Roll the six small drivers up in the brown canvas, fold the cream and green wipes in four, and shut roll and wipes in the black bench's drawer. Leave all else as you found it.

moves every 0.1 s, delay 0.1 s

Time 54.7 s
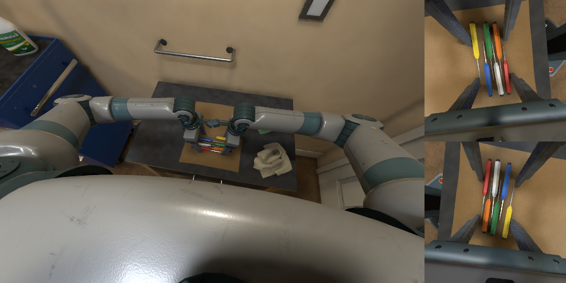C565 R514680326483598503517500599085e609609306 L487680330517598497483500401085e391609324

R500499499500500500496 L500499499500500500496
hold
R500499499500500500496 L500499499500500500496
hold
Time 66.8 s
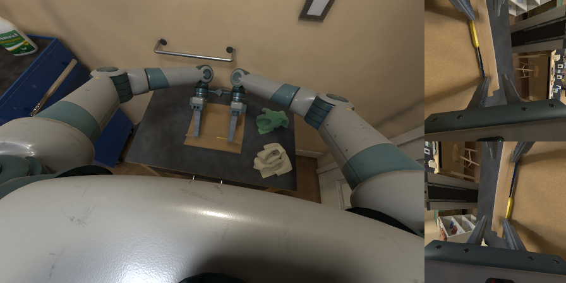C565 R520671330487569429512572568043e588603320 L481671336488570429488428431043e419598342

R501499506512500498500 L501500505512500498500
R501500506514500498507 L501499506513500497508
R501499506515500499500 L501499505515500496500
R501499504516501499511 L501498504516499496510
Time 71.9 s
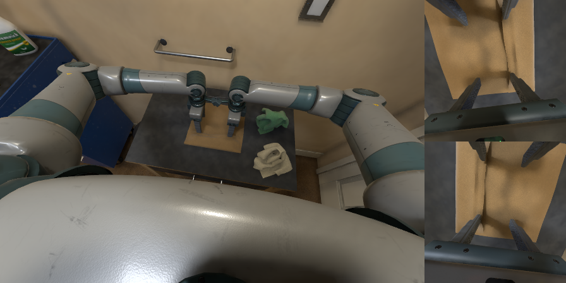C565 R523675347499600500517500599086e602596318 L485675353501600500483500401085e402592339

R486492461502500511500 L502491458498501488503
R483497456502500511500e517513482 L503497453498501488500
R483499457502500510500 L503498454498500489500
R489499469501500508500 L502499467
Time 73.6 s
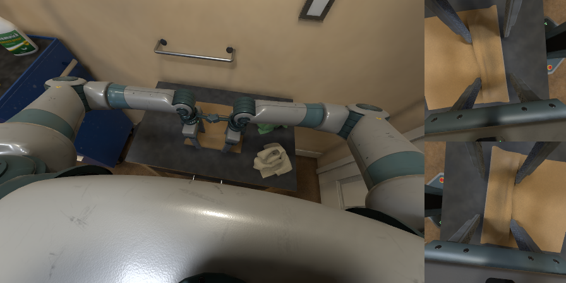C565 R515675328485599502517500598085e608603311 L486675332514599497483500402081e392598332

R500507499500500500497 L500507499
R500507499 L500507499500500500497e502501501
R500506499 L500507499
R500505498 L500505499
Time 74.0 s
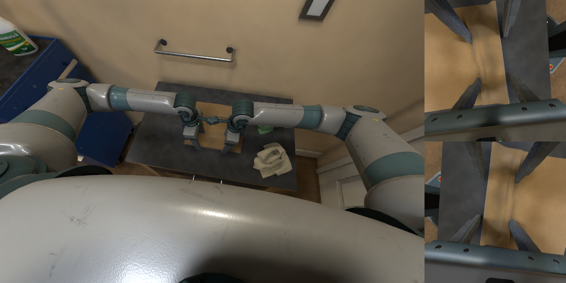C565 R515678328486599502517500598082e608605310 L486678332514599497483500402078e393599331

R500504499 L500504499
hold
R501500499500500500497
L500499498500500500497
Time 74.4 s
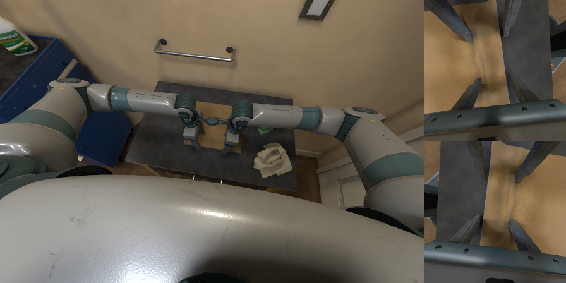C565 R515680328486599502517500598082e607606310 L486680332514599497483500401078e393600331

R500499498500500500495 L500499498500500500495
R500499497 L500499497500500500497
R500499496501500500496 L500499497500500500494
R500499496 L500499496
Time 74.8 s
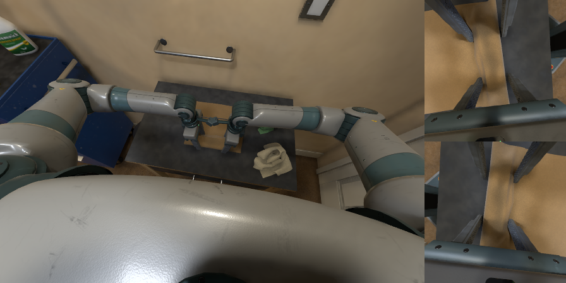C565 R515680327486599502517500598069e607606310 L486680332514599497483499402067e393600331

R500499496500500500495 L500499496501500500495
R500500496 L500500496
R500500496500500500495 L500500496500500500496
R500499496 L500499496
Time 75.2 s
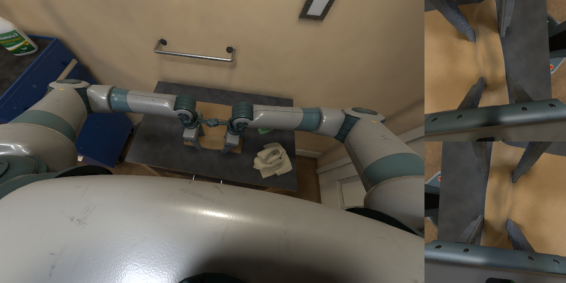C565 R515680327486599502517500598065e608606310 L486680331514599498483500402062e393600331

R500499496500500500495 L500499496500500500495
R500499496 L500499496
R500500496500500500495 L500499497500500500496
R500499496 L500499497
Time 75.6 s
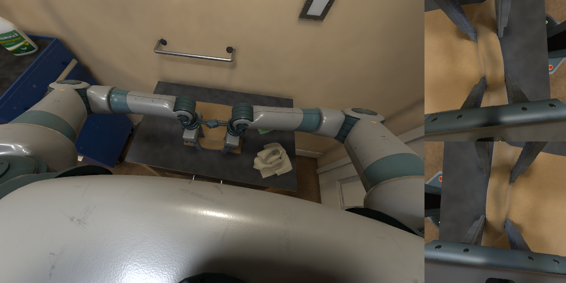C565 R515680325486599502517500598050e608606309 L486680329514599497483500402050e392600331

R500499496500500500495 L500499497500500500495
R500499496 L500499496
R500500496500500500495 L500499496500500501496
R500500496 L500499496
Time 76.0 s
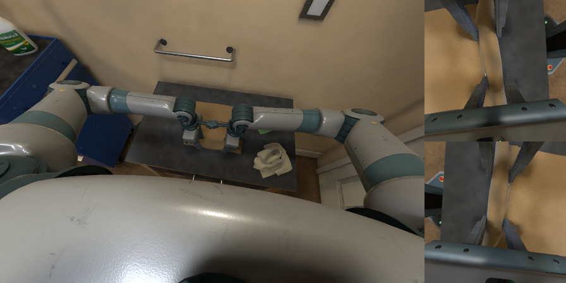C565 R515680324486599502517500598040e608607309 L486680329514599497483500402040e392601330

R500499496500500500497 L500499496500500500497
R500499496
hold
hold
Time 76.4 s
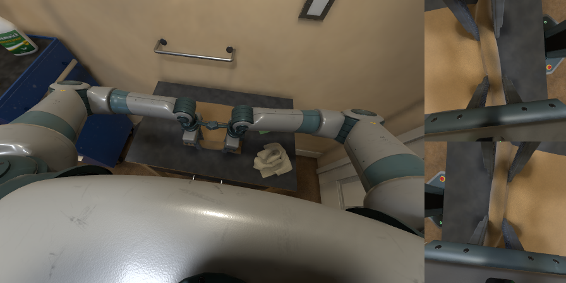C565 R515680323486599502517500598037e608607309 L485680328514599497483500402037e392601330

hold
hold
hold
hold
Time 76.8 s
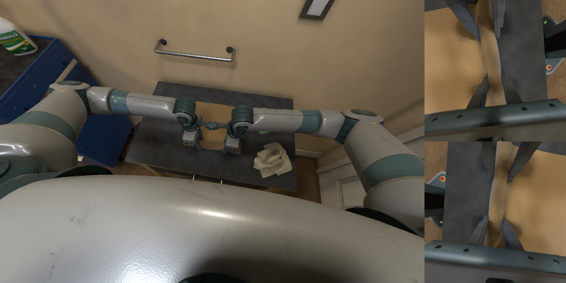C565 R515680323486599502517500598037e608607309 L485680328514599497483500402037e392601330

R500499499500500500497 L500499499500500500497
hold
hold
hold
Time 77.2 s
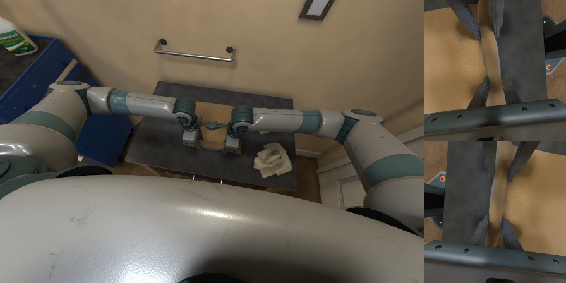C565 R515680323486599502517500598034e608607309 L485680328514599497483499402034e392601330

R500499499500499500497 L500500499500500500497
hold
hold
hold
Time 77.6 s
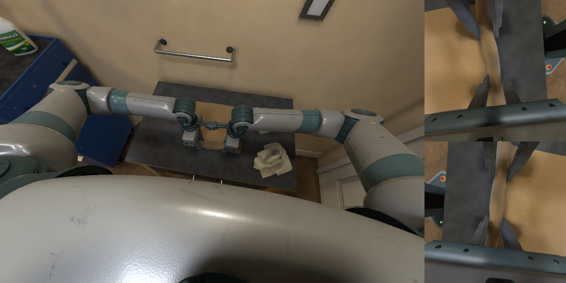C565 R515680323486599502517500599033e608607309 L485680328514599497482499402033e392601330

R500500499500500500496 L501499499501499500496
hold
L501499500
R500499498
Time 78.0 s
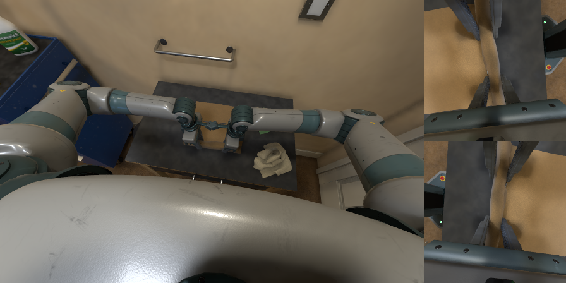C565 R515680323486599502517500599033e608607309 L485680327514599497483499402032e392601330

L501499500500500500496
hold
hold
hold
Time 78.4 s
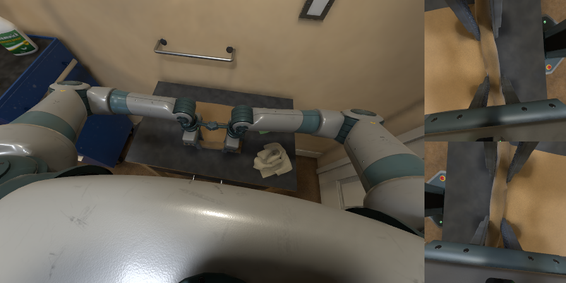C565 R515680323486599502517500599033e608607309 L485680328514599497482499402031e392601330

hold
hold
R500500499500500500497
hold
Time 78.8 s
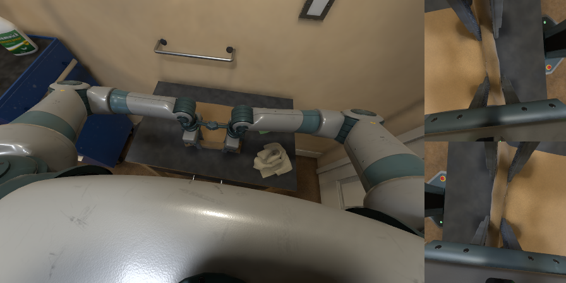C565 R515680323486599502517500599031e608607309 L486680328514599497482499402031e392601330

hold
hold
hold
hold
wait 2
